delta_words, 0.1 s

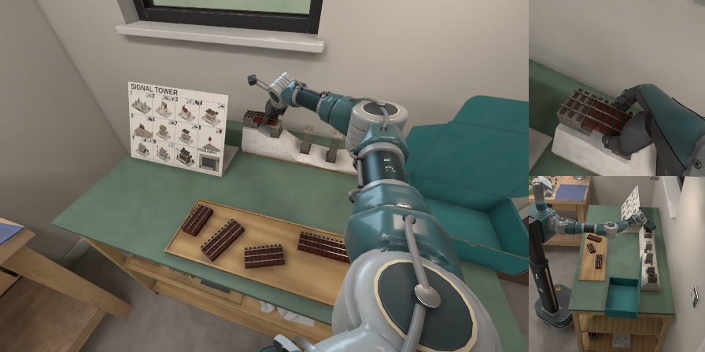R 11 458 760, -31 94 11, 28 -2 96, 43, tips 18 18 124, 24 76 125, 7 77 125, -10 43 56, -22 42 51. Base. Head -42 46. Camera 606, 0 72 69, 100 0 0

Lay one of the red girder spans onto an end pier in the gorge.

R left 1 down 4 close 15t501519496i499486498m500496499r500500500l501500500 B500500500
